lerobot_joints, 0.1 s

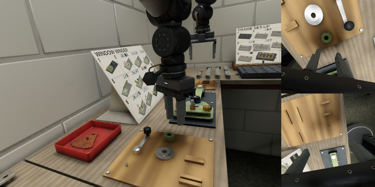R joints 122 42 -125 114 -69 17 -124, 485 -322 1033, 0 0 -100, -98 -20 0, 100. L joints 106 21 -123 125 -59 -2 -108, 416 173 919, 0 0 -100, 89 -45 0, 38. Torso joints 756. Base. Camera 236 549 1126, 59 -75 -29, -80 -59 -11
{"right_j1.pos": 122.2, "right_j2.pos": 42.2, "right_j3.pos": -125.0, "right_j4.pos": 113.8, "right_j5.pos": -69.3, "right_j6.pos": 16.5, "right_j7.pos": -124.4, "right_grip.pos": 91, "left_j1.pos": 105.9, "left_j2.pos": 21.4, "left_j3.pos": -123.1, "left_j4.pos": 124.7, "left_j5.pos": -59.2, "left_j6.pos": -2.3, "left_j7.pos": -108.3, "left_grip.pos": 35, "t1.pos": 755.9, "forward.pos": 0.0, "left.pos": 0.0, "turn_left.pos": 0.0}

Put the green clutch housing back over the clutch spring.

{"right_j1.pos": 122.2, "right_j2.pos": 42.2, "right_j3.pos": -125.1, "right_j4.pos": 113.7, "right_j5.pos": -69.3, "right_j6.pos": 16.5, "right_j7.pos": -124.5, "right_grip.pos": 91, "left_j1.pos": 105.3, "left_j2.pos": 26.0, "left_j3.pos": -124.9, "left_j4.pos": 124.7, "left_j5.pos": -59.2, "left_j6.pos": -3.6, "left_j7.pos": -113.2, "left_grip.pos": 35, "t1.pos": 755.9, "forward.pos": 0.0, "left.pos": 0.0, "turn_left.pos": 0.0}
